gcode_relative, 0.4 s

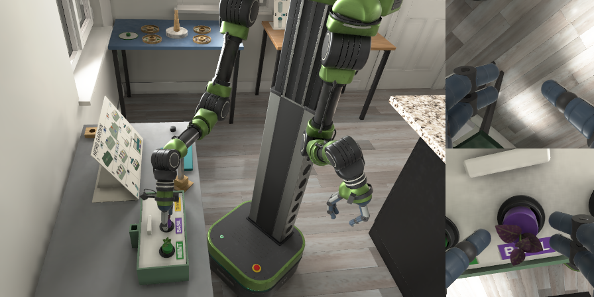R 608 -7 918, 0 0 -100, -67 -74 0, 53, tips 0 -35 145, 12 34 146, -12 35 146. L 281 465 1101, -1 -1 -100, -18 98 0, 38, tips 0 29 145, 12 -27 146, -12 -27 146. Base. Camera 1056 655 1916, -56 -52 -64, -72 70 6

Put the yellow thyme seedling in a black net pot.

T1 G91 G1 X-29.1 Y-68.1 Z53.2 A0.2 B1.0 C-9.3 S53.3
T2 G91 G1 X0.2 Y0.4 Z-0.2 A0.0 B0.0 C0.0 S38.4
